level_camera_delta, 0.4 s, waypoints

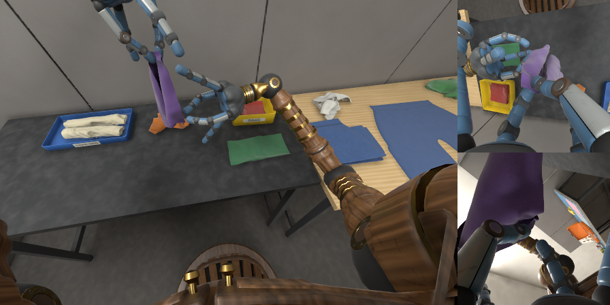R -120 381 421, -92 10 -38, 38 0 -92, 19, tips 0 -20 179, 146 0 157, 0 19 179, -146 0 158. L -193 219 467, 26 94 -22, -64 0 -77, 0, tips 0 8 180, 119 0 176, -1 -11 180, -118 0 176. Base. Head -10 54. Camera 649, 0 81 58, 100 0 0

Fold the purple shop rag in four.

R478502490500501500501i499500500m500500500r499500499 L501500500t500490495i500500501m501512493r500500500 B500500500
